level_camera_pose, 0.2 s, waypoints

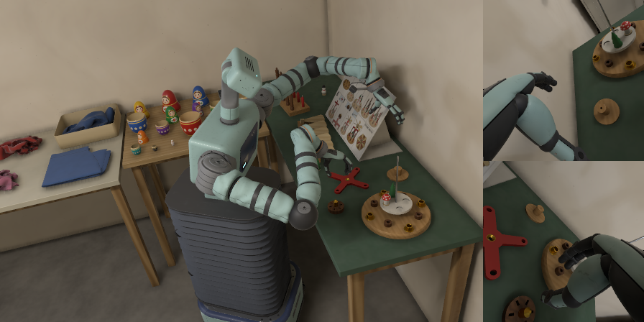R 194 956 1225, 8 100 -5, 100 -8 1, 46, tips 13 10 104, 18 69 105, 3 69 105. L 403 873 1404, 0 100 0, -62 0 78, 81, tips 13 26 94, 18 -104 94, 3 -104 96. Base. Camera 1897, -9 57 82, 99 16 0
R549739556508600495600492501046t500500500i500500500m500500500 L601718601500600500438500578081t500500500i500500500m500500500 B500500500

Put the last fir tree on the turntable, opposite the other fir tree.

R544741569507600498597494523046 Lm500500499
